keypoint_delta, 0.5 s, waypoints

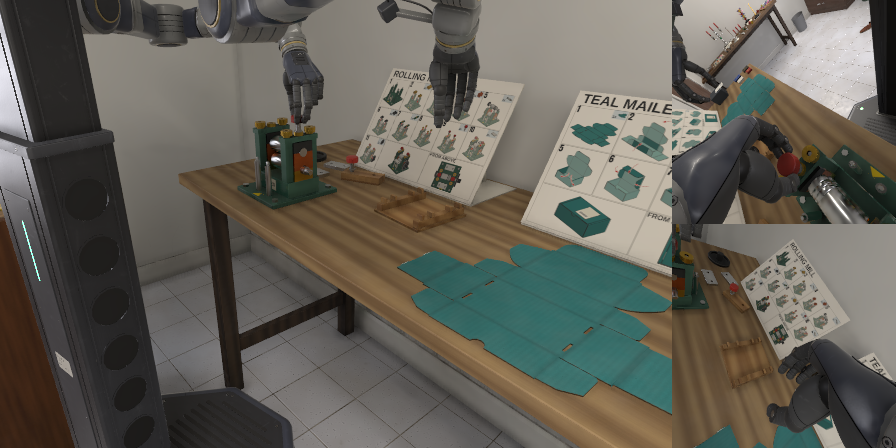R 184 165 833, 0 100 0, 27 0 96, 44, tips 15 17 124, 22 76 126, 4 76 126, -13 76 121, -27 78 109. L -86 213 1071, 0 100 0, -39 0 92, 28, tips 15 -25 125, 24 -67 125, 6 -68 125, -10 -40 66, -21 -39 59. Base. Camera 411, 0 41 91, 100 0 0

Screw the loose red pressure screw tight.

R500500500t500500500i500501500m500500500l500500500 L500500500507500482492500517t503470490i498515496m499514495r500500497l500499498 B500500500
